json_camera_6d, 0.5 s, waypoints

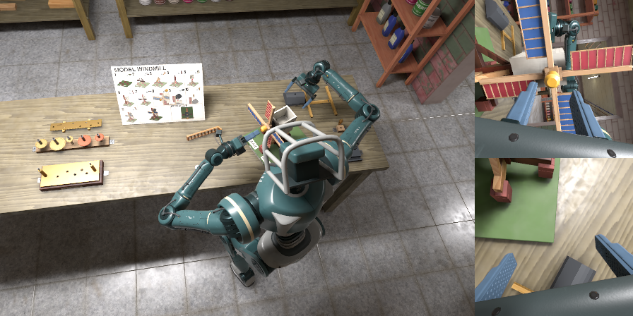R 294 -302 1676, -45 55 71, -73 -68 6, 110. L 75 -103 1446, 82 -48 31, 25 -18 -95, 46. Base. Camera 1472, 7 -46 -88
{"right": {"position": [0.294, -0.302, 1.676], "rotation": [-0.509, 0.491, -0.706, -0.734, -0.677, 0.058], "gripper": 0.110}, "left": {"position": [0.075, -0.103, 1.446], "rotation": [-0.509, -0.861, 0.025, 0.252, -0.177, -0.952], "gripper": 0.046}, "base": [0.000, 0.000, 0.000]}

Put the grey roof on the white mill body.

{"right": {"position": [0.331, -0.351, 1.767], "rotation": [-0.854, 0.070, -0.516, -0.305, -0.870, 0.386], "gripper": 0.110}, "left": {"position": [0.075, -0.102, 1.446], "rotation": [-0.509, -0.861, 0.026, 0.251, -0.177, -0.952], "gripper": 0.046}, "base": [0.000, 0.000, 0.000]}
